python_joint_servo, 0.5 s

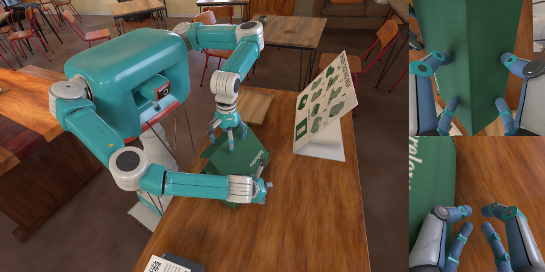R joints 72 24 -70 47 115 -57 68, 593 -29 35, 2 65 -76, 70 -55 -45, 23, tips 0 -18 123, 18 0 123, 0 18 123, -17 0 123. L joints 98 26 -80 88 97 -85 125, 441 5 168, 2 1 -100, -71 -70 -2, 86, tips 0 50 123, 50 0 123, 0 -50 123, -50 0 123. Torso joints 407. Base. Camera 768 -484 719, -49 56 -67, 79 60 -8
right.servo_j([1.255, 0.410, -1.219, 0.820, 2.002, -0.988, 1.179])
right.gripper.move(0.023)
right.move_thumb(0.000, -0.018, 0.123)
right.move_index(0.018, 0.000, 0.123)
right.move_middle(0.000, 0.018, 0.123)
right.move_ring(-0.017, 0.000, 0.123)
left.servo_j([1.709, 0.461, -1.392, 1.529, 1.699, -1.477, 2.176])
left.gripper.move(0.086)
left.move_thumb(0.000, 0.050, 0.123)
left.move_index(0.050, 0.000, 0.123)
left.move_middle(0.000, -0.050, 0.123)
left.move_ring(-0.050, 0.000, 0.123)
torso.move(0.407)
base.move(0.000, 0.000, 0.000)

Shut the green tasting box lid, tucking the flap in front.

right.servo_j([1.252, 0.408, -1.217, 0.816, 2.003, -0.989, 1.173])
right.move_thumb(0.000, -0.019, 0.123)
right.move_middle(0.000, 0.019, 0.123)
right.move_ring(-0.018, 0.000, 0.122)
left.servo_j([1.719, 0.471, -1.490, 1.664, 1.477, -1.362, 2.337])
left.move_index(0.048, 0.000, 0.123)
left.move_ring(-0.049, 0.000, 0.123)
